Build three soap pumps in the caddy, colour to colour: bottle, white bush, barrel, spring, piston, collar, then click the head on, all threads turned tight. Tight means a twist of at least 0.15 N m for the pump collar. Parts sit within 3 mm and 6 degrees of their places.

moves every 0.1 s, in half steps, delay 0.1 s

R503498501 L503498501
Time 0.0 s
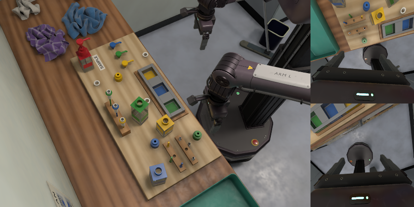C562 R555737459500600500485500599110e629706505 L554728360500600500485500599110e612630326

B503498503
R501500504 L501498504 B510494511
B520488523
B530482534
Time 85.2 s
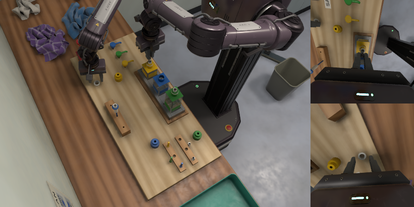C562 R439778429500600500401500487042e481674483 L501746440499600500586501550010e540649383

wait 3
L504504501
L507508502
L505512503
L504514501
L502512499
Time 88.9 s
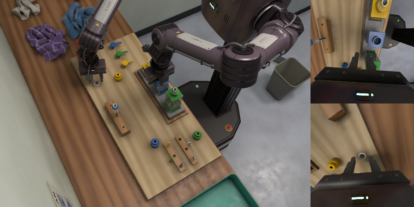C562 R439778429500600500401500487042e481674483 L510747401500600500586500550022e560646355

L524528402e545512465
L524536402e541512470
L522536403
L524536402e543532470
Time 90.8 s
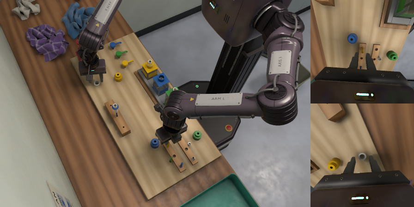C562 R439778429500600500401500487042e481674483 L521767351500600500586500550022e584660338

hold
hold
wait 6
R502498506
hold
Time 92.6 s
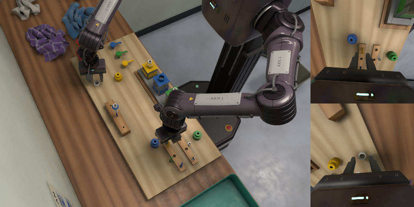C562 R439778429500600500401500487042e481674483 L521768352500600500586500550022e584660338

L503524501
L503524503
L501522504
L503516501
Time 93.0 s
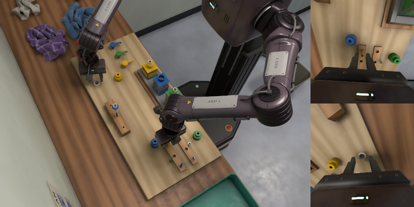C562 R439778429500600500401500487042e481674483 L521773352501600500586499550022e582663339

L501510502
hold
hold
L503498501
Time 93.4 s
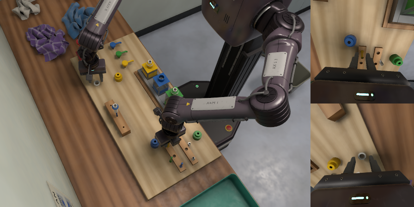C562 R439778429500600500401500487042e481674483 L521775352501600500586500550022e581664339

hold
hold
hold
L501498502500500500478
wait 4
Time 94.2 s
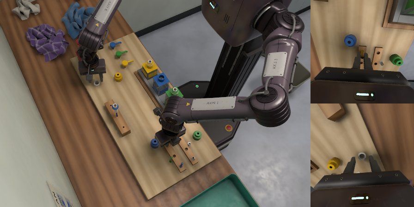C562 R439778429500600500401500487042e481674483 L521775352501600500586499550006e581664339

hold
L503492501
L503478501
L500460506
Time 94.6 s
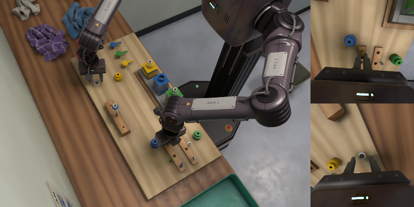C562 R439778429500600500401500487042e481674483 L521774352501600500586499550006e582664339

L498444515
L495444531e492472507
L490454554
L484460576
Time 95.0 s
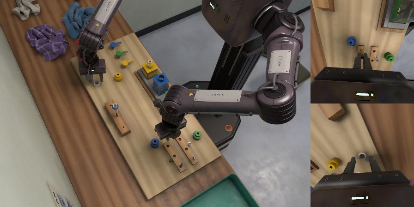C562 R439778429500600500401500487042e481674483 L520764356500600500586500550006e583659339

L481460592
L479460601
L478460603e441482533
L478460603e441480538
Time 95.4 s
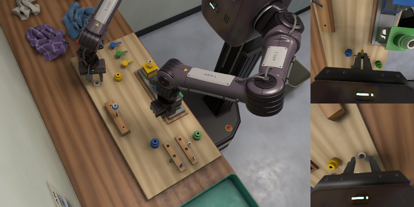C562 R439778429500600500401500487042e481674483 L515755376501600500586500550006e576656342

L478460603e440484542
L480460603e440474550
L480458603e443460558
L480460603e444470562
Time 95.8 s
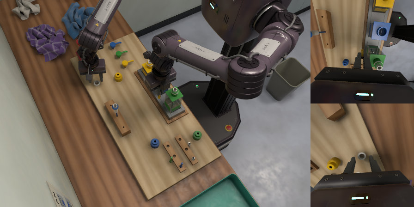C562 R439778429500600500401500487042e480674483 L510747399501600500586500550006e563650352

L480460603e446480563
L479460601e452468574
L479462601e456468579
L481470594e462484571
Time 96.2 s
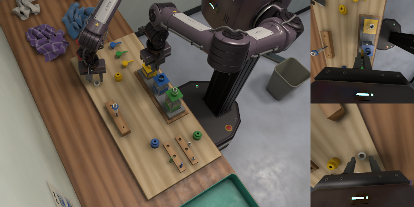C562 R439779430500600500401500487042e480674483 L505738421501600500586500550006e552643367

L485480580
L488498562
L492520547
L495530531
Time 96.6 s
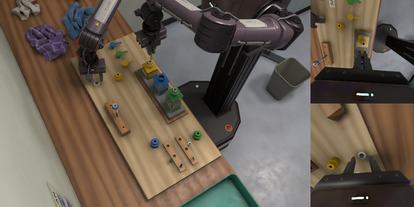C562 R439778430500600500401500487042e480674483 L502736438501600500586499550006e544641381

L498528515
L501518504
L504508501
L504504501
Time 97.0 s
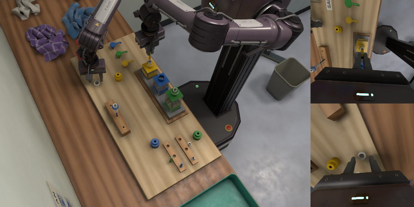C562 R439779430500600500401500487042e481674483 L501741441501600500586499550006e541645384

hold
hold
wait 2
L503498497
L505498494
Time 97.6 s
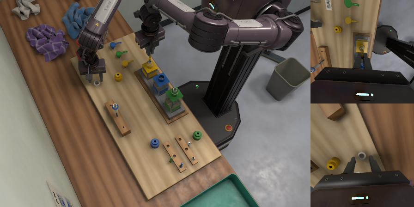C562 R439778430500600500401500487042e480674483 L501742441501600500586499550006e541646385

hold
hold
hold
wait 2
L504498499
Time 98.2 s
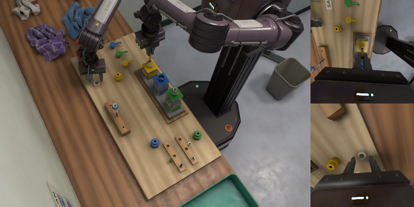C562 R439778430500600500401500487042e480674483 L501741441501600500586499550006e541645384

hold
hold
hold
hold
hold
R506496498
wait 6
R504504499 L504502501
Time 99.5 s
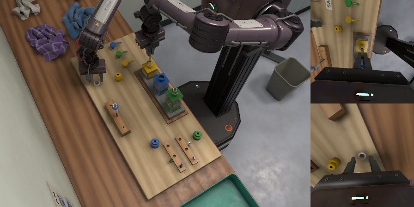C562 R439778429500600500401500487042e480674483 L501741441501600500586499550006e541645384

R504512499502500499500 L504508501
R504518501 L504512499
R504520501 L503514497
R503516501 L504516499
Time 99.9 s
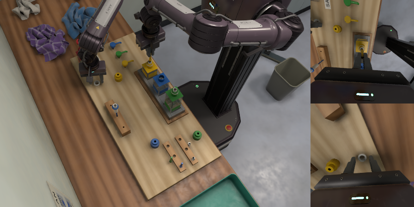C562 R439781429500600500401500487042e481676481 L501744441501600500586499550006e541646384

R504508501 L503516501
R504502501 L503518501
L504520499
L504520499
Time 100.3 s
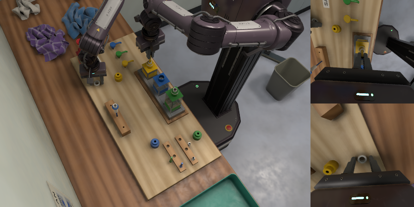C562 R439784429500600500401500487042e482678480 L501748441500600500586500550006e540649384

L504518499
L504512499
R503498501
L504506499e500498500
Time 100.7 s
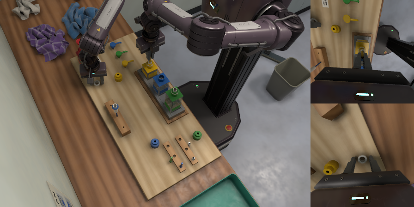C562 R439784429500600500401500487042e482678480 L501749441500600500586500550006e539650384

L504500499
hold
hold
hold
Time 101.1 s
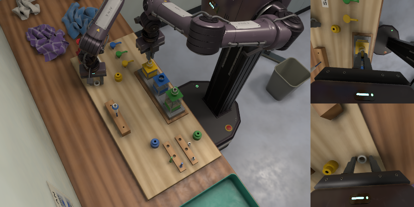C562 R439784429500600500401500487042e482678480 L501749441501600500586500550006e540649385

hold
R504496501500500500476 L504500501500500500511
hold
hold
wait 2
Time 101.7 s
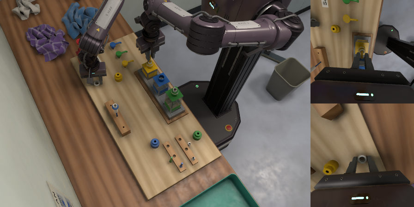C562 R439784429500600500401500487027e482678480 L502749441500600500586500550017e539649385

hold
R504496501 L501496497
R504484501 L502484499
R506470500 L504468499500500500506
R520456498 L506450494
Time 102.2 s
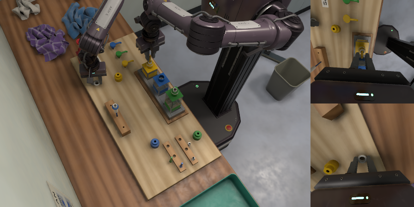C562 R439782429500600500401500487027e482677481 L501748441501600500586500550017e540648385

R541450496 L509440489
R565448492 L517448474
R585450490 L524464457
R594448487e495466523 L534484435e536486442
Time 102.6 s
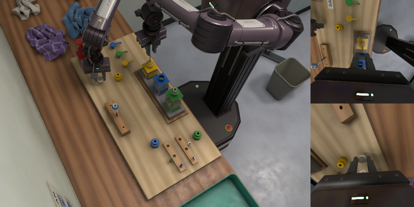C562 R447772428500600500401500487027e479670487 L503737438501600500586500550024e543642381

R598446486e498466513 L541500418e545492431
R600446485e500472508 L546508406e554498424
R600448485e503476501 L548512401e561502422
R598448486e506466492 L550510400500500500500e569504426
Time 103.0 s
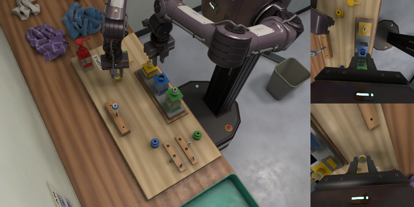C562 R468761425500600500401500487027e478662492 L511736421500600500586500550023e553640366

R599446488e509458482 L549510403e573506431
R601446487500500500500e516452476 L549510403e577506438
R599448488e518450471 L548510405e577508446
R591452488e516464472 L542514420e566512458
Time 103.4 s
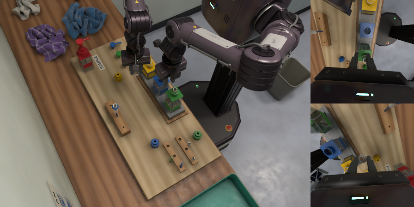C562 R489749422499600500401499487027e480653490 L521738399500600500587500550023e570641350

R582460489e518468471 L532522435e549516470
R571484492e521472466 L527546445e534526475
R559506494e514490466 L524568450e524536478
R543524497e506512471 L524582450e517542482
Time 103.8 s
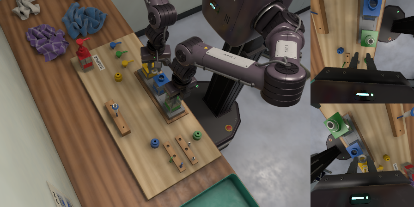C562 R509742419499600500401499487027e485645482 L529746382500600500587499550023e584647341

R529530497e502520479 L524588450e519556479
R515526502 L522586455e528574475
R505516503 L521578462e524572482
R503508503 L518558471e516548491
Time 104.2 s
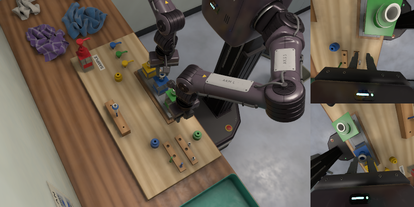C562 R514747418500600500401500487027e485647479 L533763372501600501587499550023e588658338

L511538482e509528495
L505520490e511520494
L503510497e508518498
L502504499
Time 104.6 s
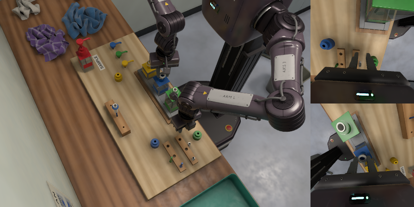C562 R514748418500600500401500487027e485648478 L536773367500600500587499550023e591666336

hold
hold
L501500504
hold
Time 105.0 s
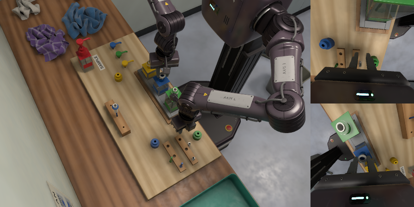C562 R514748418500600500401500487027e485649479 L536774366500600500586500550023e592667336

hold
R499500504 L499498504
R497500505 L498498507
hold
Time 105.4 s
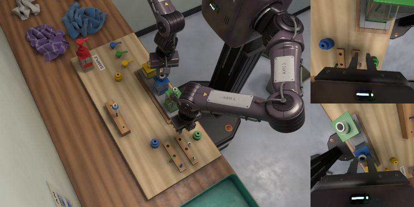C562 R514749418500600500401500487027e485649479 L536774367500600500586500550023e592667336

hold
hold
hold
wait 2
R501502504 L507498489
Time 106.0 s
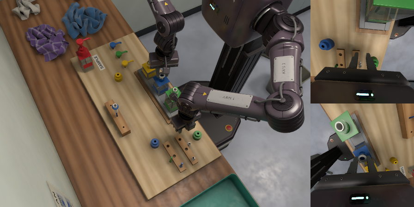C562 R514749418500600500401500487027e485649479 L536774367500600500586500550023e591667336

R499506504 L515500474
R501510504 L525504454
R501512504 L532508442e554518491
R501512502 L529516451
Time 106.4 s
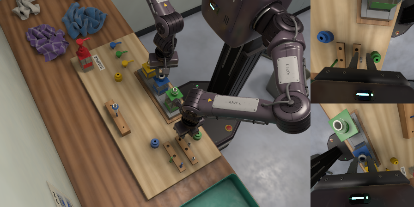C562 R514750419500600500401500487027e485650479 L540775359500600500586500550023e597667335

R501514502 L519522469498500501500
R499516503 L508520487
R499518504 L502516499
R501522504 L501510502500500500500
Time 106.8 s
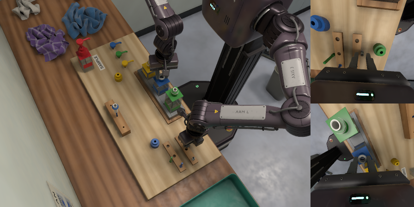C562 R514753418500600500401500487027e485651478 L543780353500600500587500550023e603671334

R501528502 L499504503
R501530504
R501524504 L498500501
R501514504501500497500
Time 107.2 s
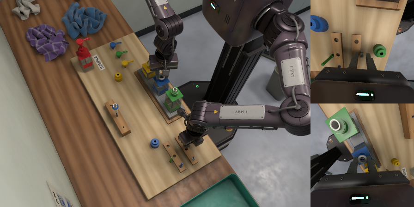C562 R514753418499600500401499487027e485652478 L543780353500600500587500550023e602671334

R501502504
R501500504
hold
R503500503
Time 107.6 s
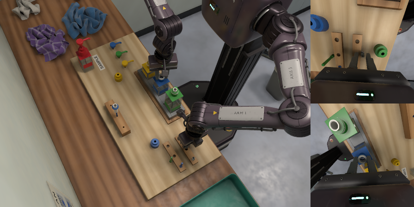C562 R514753418500600501401500487027e485652479 L543781353500600500586500550023e603671334

hold
R503500503500500500510 L501498502500500500484
hold
hold
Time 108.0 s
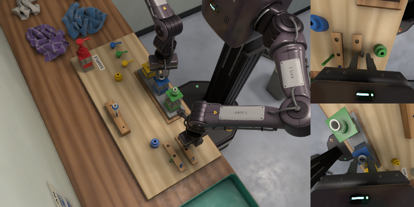C562 R514753418500600501401500487027e485652478 L543780353500600500586500550023e603671334

hold
hold
hold
R499496503 L501496504
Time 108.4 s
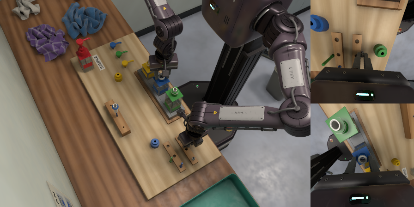C562 R514753418500600501401500487037e485652478 L543780353500600500587500550009e603671334

R499484503 L501484504
R499468503500500500495 L501468504
R492456496500498500500 L499452511
R481450487498494501500e509468503 L494438521
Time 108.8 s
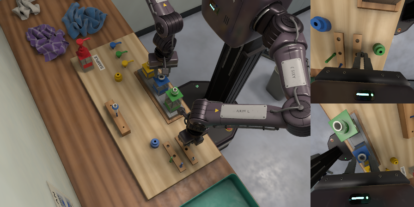C562 R513748418500600501401500487037e485650479 L543776353500600500586500550009e604670334

R462462474498490501500 L485426540
R447480464500488500500 L478420557
R430494451500484500500 L476416564e466462505
R418500440497480499500 L474412565e456440512
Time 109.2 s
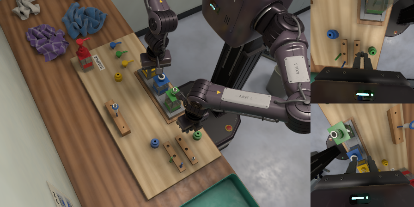C562 R504742411500600500402500479032e487645479 L540759363500600500586500550009e603665334

R413500437497480499500 L475412567e450424520
R412500440498480501500 L477412568e453422525
R413500437497478503500 L479412565e459424530
R416502439496480501500 L478416564e463422537
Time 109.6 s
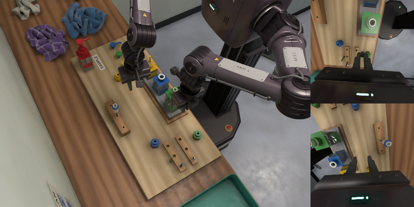C562 R484742397501600500407501464032e491646470 L534740377500600500586500550009e594650338

R426504446498482501500 L479432559e465438536
R438510457498484501500 L480452557e465464528
R459518469499490503500 L480480557e457482524
R476524483499494503500e527554460 L480504555
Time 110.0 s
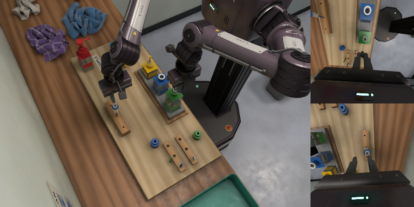C562 R469744385502600498412501452032e499653455 L529727389500600500586500550009e586637345

R487522493e517540476 L485522545
R496514499e512522486 L489530531
R501506502e503516491 L497528516
L500516508
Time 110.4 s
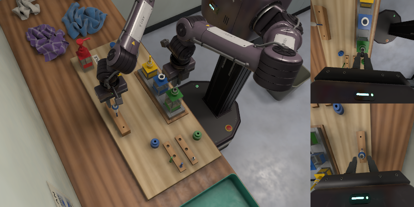C562 R466748383501600498413500450032e503660450 L526733397500600500586500550009e576637349

R504500505500500500500 L503508503
hold
hold
hold
